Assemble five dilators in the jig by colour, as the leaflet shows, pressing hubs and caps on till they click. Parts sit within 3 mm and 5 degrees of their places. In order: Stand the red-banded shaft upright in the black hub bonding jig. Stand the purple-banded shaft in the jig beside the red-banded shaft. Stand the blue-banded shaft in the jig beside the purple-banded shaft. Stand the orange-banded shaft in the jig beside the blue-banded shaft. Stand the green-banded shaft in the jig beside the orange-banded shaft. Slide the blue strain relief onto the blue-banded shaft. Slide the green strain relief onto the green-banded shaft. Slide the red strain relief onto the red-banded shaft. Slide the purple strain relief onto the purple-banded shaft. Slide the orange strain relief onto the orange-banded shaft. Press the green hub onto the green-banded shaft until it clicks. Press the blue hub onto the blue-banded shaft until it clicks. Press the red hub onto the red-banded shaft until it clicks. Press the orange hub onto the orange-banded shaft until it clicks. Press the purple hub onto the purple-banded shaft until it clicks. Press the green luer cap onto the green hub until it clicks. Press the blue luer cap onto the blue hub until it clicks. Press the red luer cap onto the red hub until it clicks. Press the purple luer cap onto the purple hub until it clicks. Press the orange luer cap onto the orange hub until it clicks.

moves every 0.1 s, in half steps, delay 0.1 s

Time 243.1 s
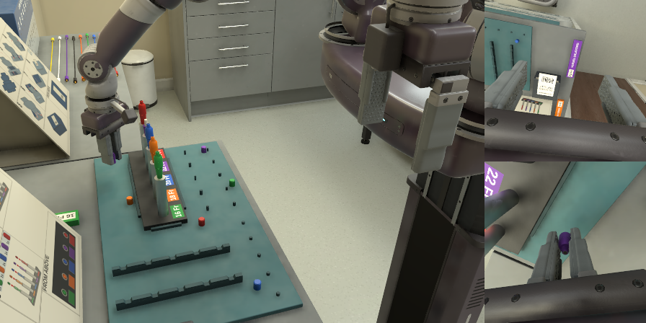C533 R427642477499600500454500411016e481540480 L542561359500600500531500405094e587466395

R525404508500482498500
R544414517500480498500
R561426524500480498500
R576440529500482498500
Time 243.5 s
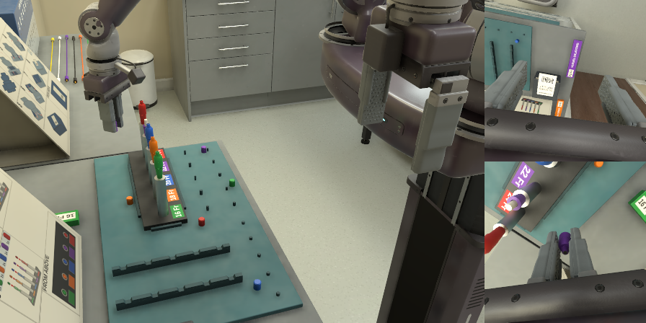C533 R432622479499600500467500406016e487520481 L542561359500600500531500405094e587466395

R574464528501484496500
R555494521501486496500
R532508513500490498500
R513506506
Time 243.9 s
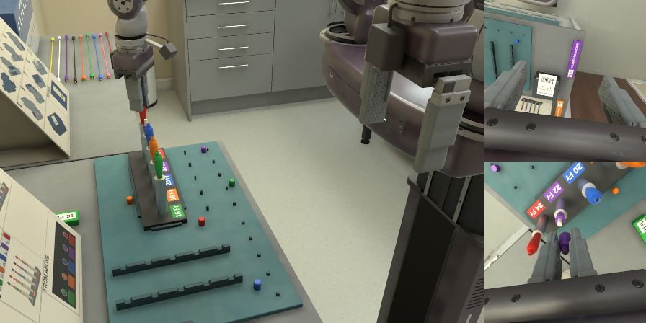C533 R446614484500600500478500402016e495508484 L543561359500600500531500405094e587466395

R506500501500498500500
hold
hold
R502498500
